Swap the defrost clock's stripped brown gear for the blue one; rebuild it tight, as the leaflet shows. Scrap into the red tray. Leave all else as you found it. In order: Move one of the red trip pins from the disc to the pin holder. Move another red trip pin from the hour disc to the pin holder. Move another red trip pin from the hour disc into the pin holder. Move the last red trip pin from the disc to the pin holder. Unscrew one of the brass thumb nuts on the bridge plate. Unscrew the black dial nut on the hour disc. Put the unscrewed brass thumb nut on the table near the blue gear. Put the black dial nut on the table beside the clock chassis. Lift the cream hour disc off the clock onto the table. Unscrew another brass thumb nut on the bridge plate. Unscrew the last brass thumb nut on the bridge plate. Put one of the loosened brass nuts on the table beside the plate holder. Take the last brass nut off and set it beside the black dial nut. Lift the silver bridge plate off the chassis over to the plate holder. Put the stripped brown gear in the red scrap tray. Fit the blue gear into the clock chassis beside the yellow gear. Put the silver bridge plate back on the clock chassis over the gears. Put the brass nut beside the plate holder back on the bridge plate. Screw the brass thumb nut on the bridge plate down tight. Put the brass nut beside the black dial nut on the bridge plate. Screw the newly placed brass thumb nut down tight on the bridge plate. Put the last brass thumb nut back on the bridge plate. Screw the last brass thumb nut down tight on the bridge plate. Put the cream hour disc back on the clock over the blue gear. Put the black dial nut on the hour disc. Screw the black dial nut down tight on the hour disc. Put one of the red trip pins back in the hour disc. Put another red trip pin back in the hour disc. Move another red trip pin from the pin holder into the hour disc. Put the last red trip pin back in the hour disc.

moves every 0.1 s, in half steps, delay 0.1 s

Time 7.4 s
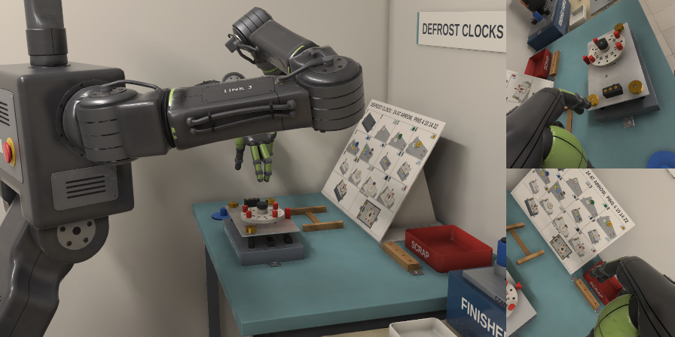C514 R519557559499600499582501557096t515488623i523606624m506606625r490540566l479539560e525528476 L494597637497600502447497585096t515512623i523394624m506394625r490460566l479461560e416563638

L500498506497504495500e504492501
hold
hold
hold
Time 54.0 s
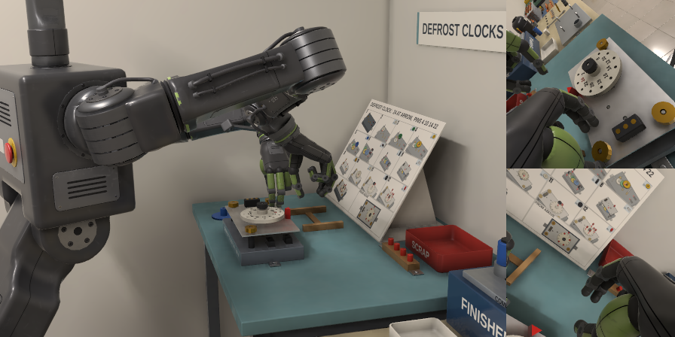C514 R521595580499600502597500523030t515524625i524570626m506569626r490540566l478539559e518518507 L505608612500600501479499598043t509486625i523428625m506428625r490459566l479461560e430567628

R402498512 L477498522498500499500t508488499
R428500510498502501500 L487498536t503493499
R454502507 L501498538t499500500
R479500502500502500500 L515498526t497503500
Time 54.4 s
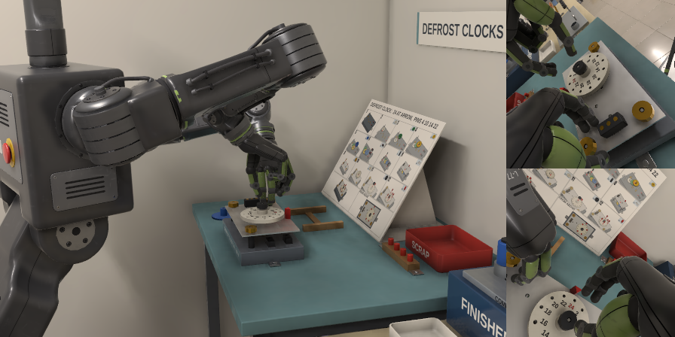C514 R502595583500600500598500521030t515524625i524570626m506569626r490540566l478539559e513517517 L501608617501600500479500598033t518475624i523428625m506427625r490459566l479461560e428567629

L525498514
L528498511t498502501m500507499
L528498511i500503500m500508499
R500498500 L526498516i499507500
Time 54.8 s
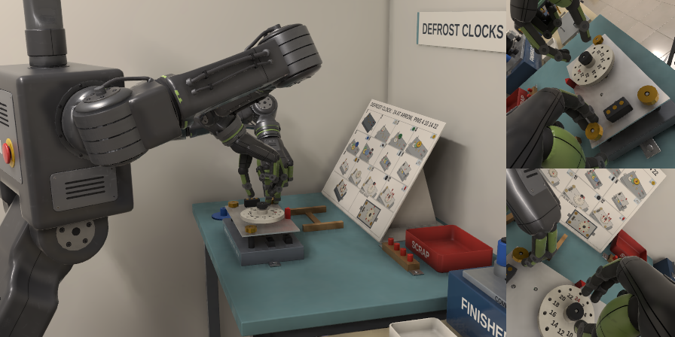C514 R501595583500600500598500520030t515524625i524570626m507569626r490540566l478539559e513517518 L507608620500600499479501598039t515478624i525422626m506427625r490459566l479461560e435563625

L524498516i499509500m500500499
L519496487i498511499m500498500
L511496457i499508499
L503498463i500500499
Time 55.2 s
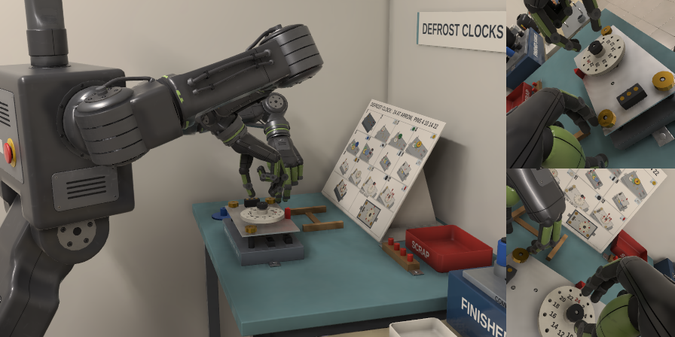C514 R501595583500600500598500520030t515524625i524570626m506569626r490540566l478539559e513517518 L512608621500600499479501598035t515479625i524429626m506429625r490459566l479461560e440560622

L498496485i501497500
hold
hold
Li500499500
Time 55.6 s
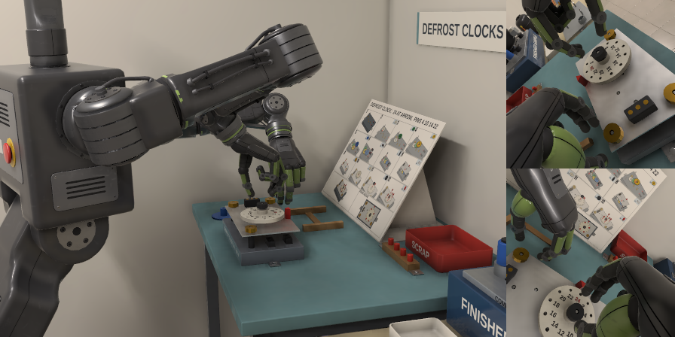C514 R501595583500600500598500521030t515524625i524570626m506569626r490540566l478539559e513517518 L512608617500600500479500598035t515479625i524429625m506428625r490459566l479461560e439562622

L499498498
hold
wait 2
R499512498500494500500 L485498479e483508514
R501526498500490500500 L472498462
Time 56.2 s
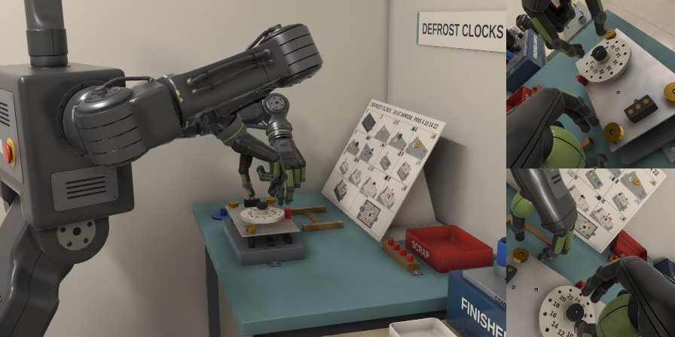C514 R501595583500600500598500520030t515524625i524570626m506569626r490540566l478539559e513517518 L512608617500600500479500598036t515479625i524428625m506428625r490459566l479461560e439562622

R498530499500488500500 L466498473
R498526499500488500500 L472496489
R499516498 L476498491t506496499
R499506498t500506500i500494500m500494500 L474498488t508494499
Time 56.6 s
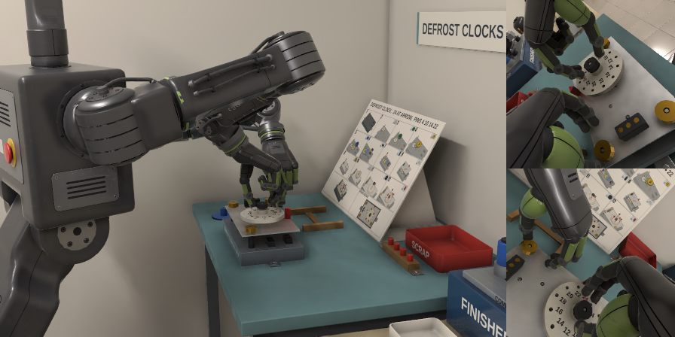C514 R501601583500600500596500529030t515524625i524570626m507569626r490540566l478539559e514521517 L507608612501600500479500598040t508483625i524428625m506428625r490459566l479461560e432566627

R497500497500498500500 L474496503t510491499
Rt500506500i500494500m500494500 L477496522t508488499
R501496496500498500500t501500500i500493500m500494500 L487496536
R502498499500496500500t501505499i499496499m500496499 L501498538t499500500
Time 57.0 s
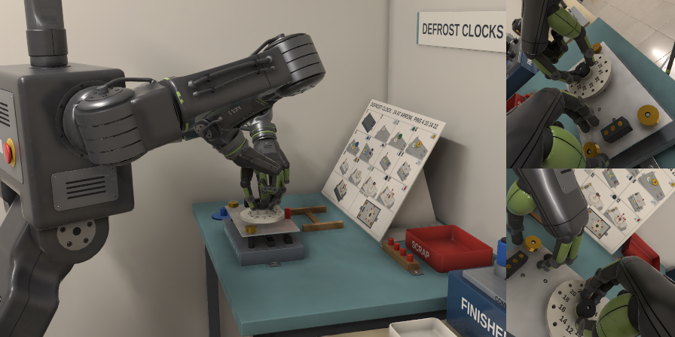C514 R500602583500600500595500530021t515529625i524565626m507565626r490540566l478539559e514521517 L502608614501600500479500598034t517477624i524428625m506428625r490459566l479461560e428567630

Rt501518494i498491497m499491496r500501498l501500498 L515498526t497503501
R499498498502496501500t503531488i497488495m499488493r500500497 L523498515
Rt503533486i498485494m499486493r500500497l501500497 L526498510m499507498
R501498498500498500500t504532486i497484494m499485493r500500497 L528498511m499508498
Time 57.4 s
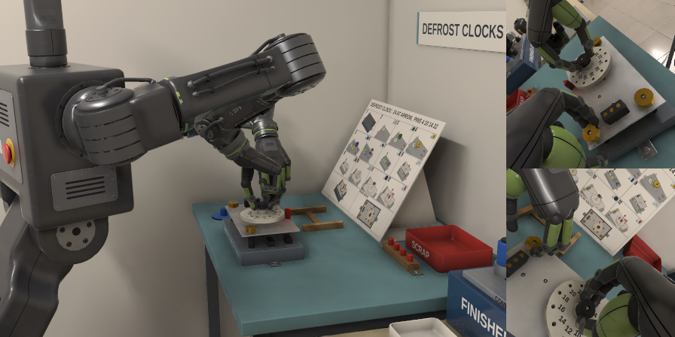C514 R501602583500600500594500533016t515531624i524562626m506562625r490540564l479539557e515521516 L505608620500600499479501598039t516478624i525424626m507424626r490459566l479461560e433564627

R501498498500498500500r500500497l500500498 L529498515i498507500m499506499
R501496498500496500500i497484494r500500497l500500498 L525498514i498510500m500501501
Rr500500497l500501498 L518498489i498511499m500498501
R501496498500496500500 L509498457i499508499
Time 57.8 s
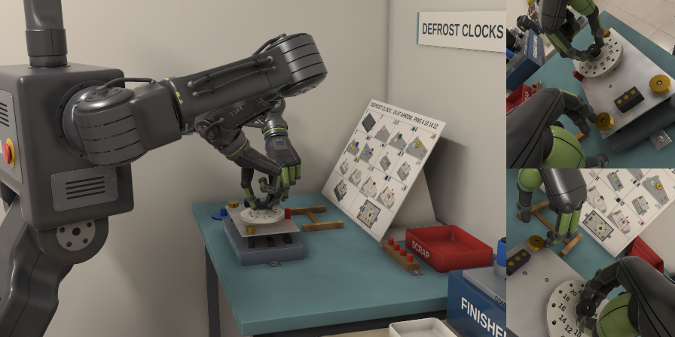C514 R501602583499600500594500535015t515531624i524562625m505561625r490540561l479539555e515521516 L510608622500600499479501598036t515478625i524425626m506430625r490459566l479461560e439560623

R501496498501482498500r500501497l500501498 L492498443i500500499
R501496498501468498500 L477496453i501497500
R501496498500462500500 L471498472
R501496498500460500500t501531487r499501499l500501498 L472498489
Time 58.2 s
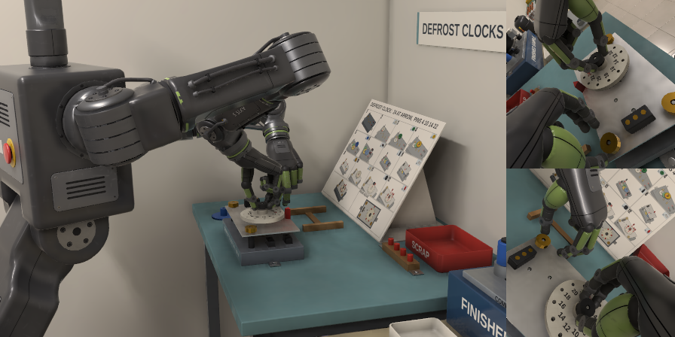C514 R501602583500600500587500550015t517531624i525562625m505560625r490541557l479541552e517520511 L509608612501600500479500598037t512480625i524430625m506428626r490459566l479461560e434566626

R501496498500460500500 L474498490i500499500e479506515
R501496498500460500500t497531487m501489495 L474498488t508494500
R499496498501460498500r500501499 L474498503t509491499
R499496498502460499500t494531486m501491495 L475498520t508488499
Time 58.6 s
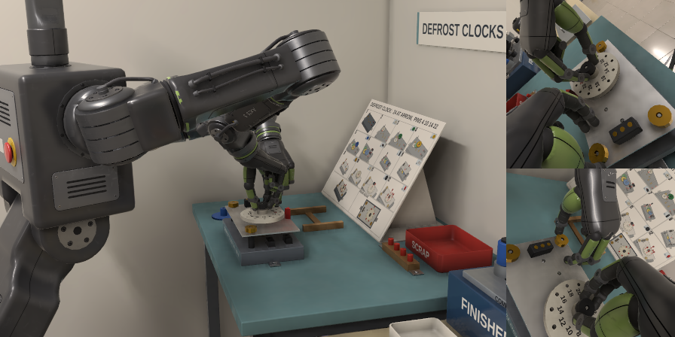C514 R501602583500600499569501573014t522531624i524562625m505558624r490542557l478542551e520519505 L504608612501600500479500598042t513485625i524428625m506428626r490459566l479461560e428567629

R498496499502460501500 L486498519
R498498499500460500500t490530487i496481493r500501500 Lt499500500
R498496499500460500500e502488480 Lt497502500
R500496500500460500500t488530487 L498498499
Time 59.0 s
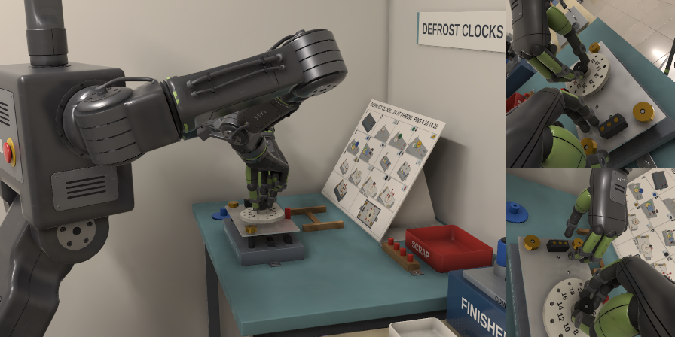C514 R501602583500600500548500588013t524533624i524563626m506558624r490542556l478542551e521519500 L502608615500600500479500598032t518475624i524428625m506428626r490459566l479461560e427567630

R500496500500460500500 Lt498502500
R500496500500462500500t489530486i498481493
R504498499501478498500t496530487i498483494m499486494
Rt501529487i497485494m499484493
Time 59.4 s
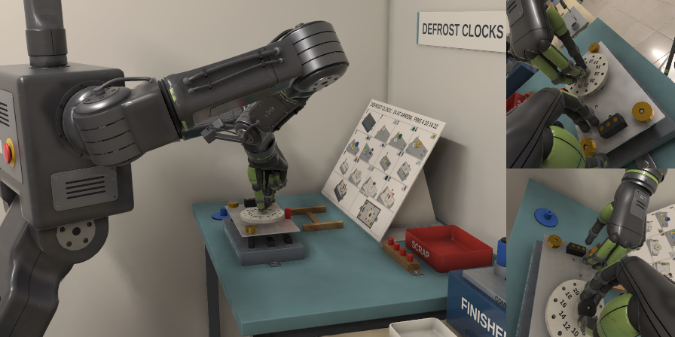C514 R500602583499600500518500598015t509532624i525560625m507563625r490543556l478542551e521516497 L501608615500600500479500598035t515478624i524428625m506428626r490459566l479461560e427567630

Rt505529488i497488495m499483493
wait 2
Rt506530488
hold
Rt507530488i496487495 L501498498
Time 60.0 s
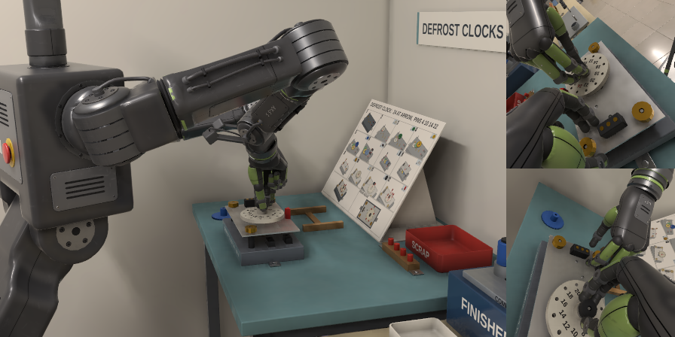C514 R500602583500600501517499599014t509532623i525559625m507563626r490543556l478542551e521516497 L501608615500600500479500598035t515478624i524428625m506428626r490459566l479461560e427567630

hold
hold
Rt507531487
hold
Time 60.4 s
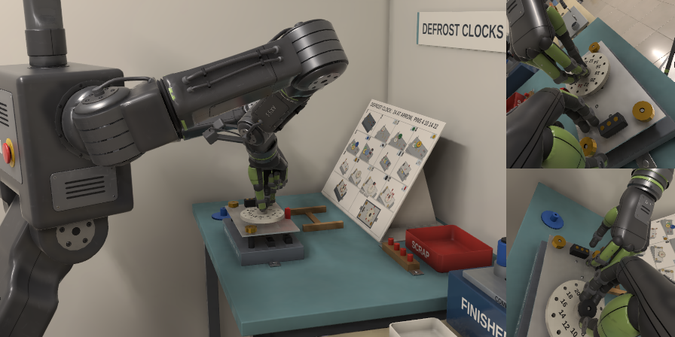C514 R500602583500600501516499599015t511531624i524560625m507563625r490543556l478542551e521516497 L502608615500600500479500598035t515478624i524428625m506428626r490459566l479461560e427567630

R499498498500500500500
hold
hold
hold
